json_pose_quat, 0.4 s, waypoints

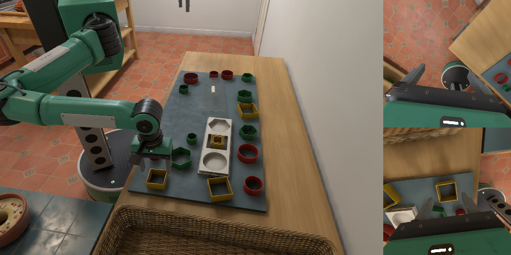R 113 -703 882, 0 0 -100, -87 48 0, 72. L 602 292 1080, 0 0 -100, 0 -100 0, 110. Base. Camera 42 -1161 1448, 29 69 -66, 92 -39 0
{"right": {"position": [0.113, -0.703, 0.882], "rotation": [0.002, 0.508, -0.862, -0.001], "gripper": 0.072}, "left": {"position": [0.602, 0.292, 1.080], "rotation": [0.000, -1.000, 0.000, 0.001], "gripper": 0.110}, "base": [0.000, 0.000, 0.000]}

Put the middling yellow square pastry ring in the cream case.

{"right": {"position": [0.112, -0.704, 0.844], "rotation": [0.006, 0.502, -0.865, 0.001]}, "left": {"position": [0.602, 0.293, 1.080], "rotation": [-0.001, -1.000, 0.000, 0.001]}}
